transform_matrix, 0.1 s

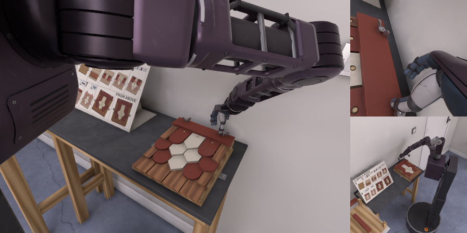R 500 -356 77, 0 0 -100, 92 39 0, 47, tips 16 8 104, 20 68 105, 6 68 105, -8 34 55, -18 33 50. Base. Camera -153 -272 475, 86 11 -50, 16 -98 6
matrix: -0.386 0.922 -0.001 0.500 0.922 0.386 0.003 -0.356 0.003 0.000 -1.000 0.077; gripper: 0.047; thumb: 0.016 0.008 0.104; index: 0.020 0.068 0.105; middle: 0.006 0.068 0.105; ring: -0.008 0.034 0.055; little: -0.018 0.033 0.050
base: 0.000 0.000 0.000

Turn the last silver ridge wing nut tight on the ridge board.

matrix: -0.386 0.922 0.001 0.508 0.922 0.386 0.002 -0.360 0.001 0.002 -1.000 0.078; gripper: 0.029; thumb: 0.014 0.016 0.104; little: -0.017 0.033 0.049
